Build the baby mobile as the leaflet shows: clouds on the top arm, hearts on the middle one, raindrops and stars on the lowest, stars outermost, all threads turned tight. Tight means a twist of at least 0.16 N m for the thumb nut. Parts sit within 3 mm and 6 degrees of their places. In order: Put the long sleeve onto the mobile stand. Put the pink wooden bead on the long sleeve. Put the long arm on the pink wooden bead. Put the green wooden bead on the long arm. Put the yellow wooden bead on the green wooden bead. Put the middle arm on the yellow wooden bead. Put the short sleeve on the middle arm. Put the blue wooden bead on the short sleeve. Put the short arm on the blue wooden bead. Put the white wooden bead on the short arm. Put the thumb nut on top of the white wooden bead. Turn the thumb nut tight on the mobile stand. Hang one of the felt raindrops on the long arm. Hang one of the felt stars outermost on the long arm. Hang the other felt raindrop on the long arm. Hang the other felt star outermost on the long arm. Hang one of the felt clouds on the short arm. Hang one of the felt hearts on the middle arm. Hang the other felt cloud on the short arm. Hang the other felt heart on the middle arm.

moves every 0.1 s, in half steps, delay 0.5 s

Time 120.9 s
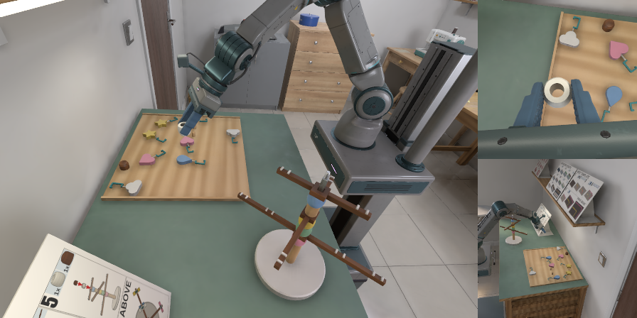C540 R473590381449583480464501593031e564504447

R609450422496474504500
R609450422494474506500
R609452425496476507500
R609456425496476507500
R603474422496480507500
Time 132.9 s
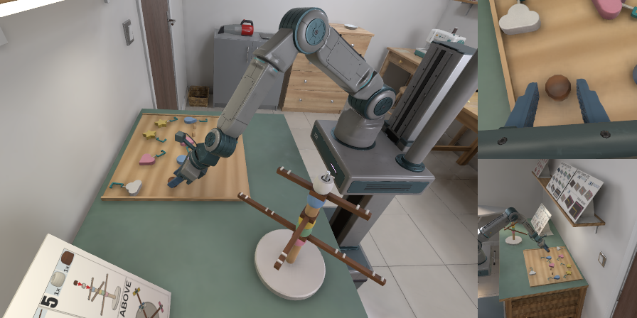C540 R458643390437577511516500599043e541532416

R493502470541432476500
R490504473542426475500
R490504479542422475500
R492504480540420475500
R493502487537420475500
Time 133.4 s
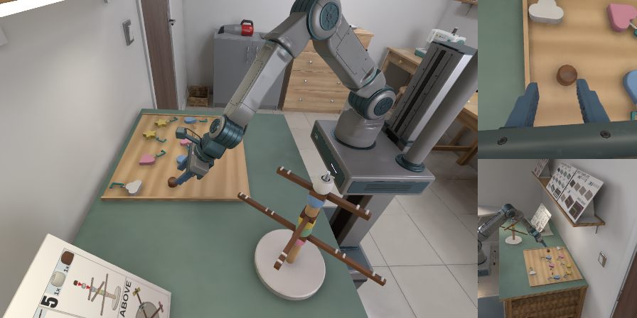C540 R463635384444582509483477596043e545525418

R492502492535418476500
R492502497531416477500
R492502503527416476500
R492500508524414476500
R493502513521414479500
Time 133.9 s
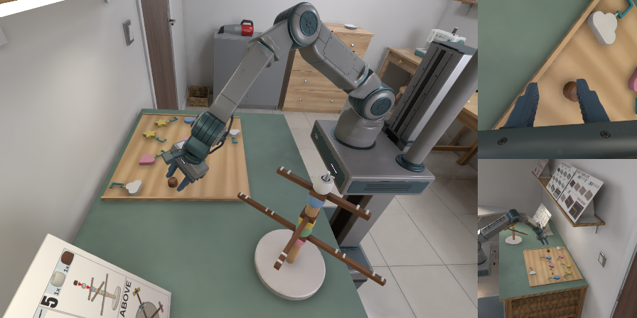C540 R460635378459591506421462548043e537534427

R493502518518414479500
R494502523516412479500
R493502530513412479500
R493500533509414480500
R494500534506418480500
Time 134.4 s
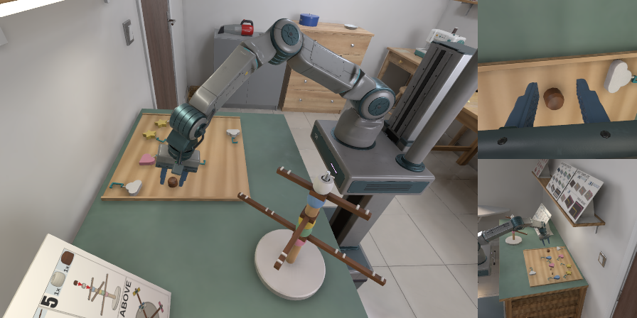C540 R458635379475597504406476476043e531544433

R496500533503426483500
R497500525501446487500
R499500516501466493500
R499500507500482497500
hold
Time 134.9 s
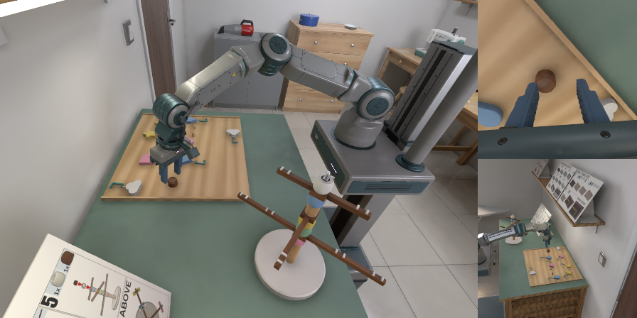C540 R457636386492600501450497414043e527554440

hold
hold
hold
hold
R500514500
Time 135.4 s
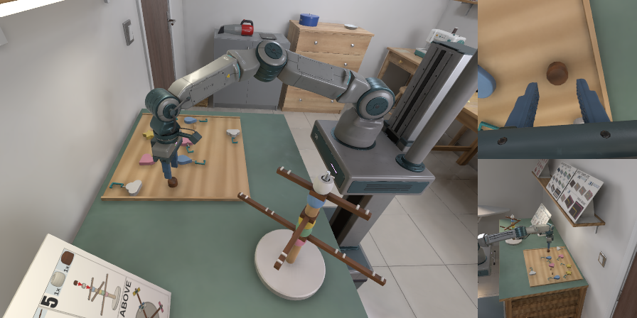C540 R456636391500600500484500401043e526560442

R500532500
R500548500
R500554500
R500546500
R500530500
R500514500
hold
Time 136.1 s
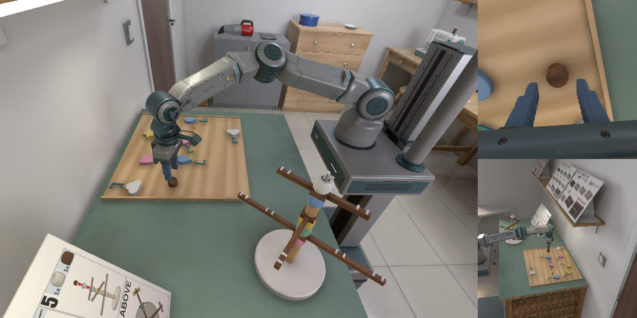C540 R456639391500600500484500401043e525561442

hold
R500500500500500500460
R500500500500500500460
R500500500500500500462
hold
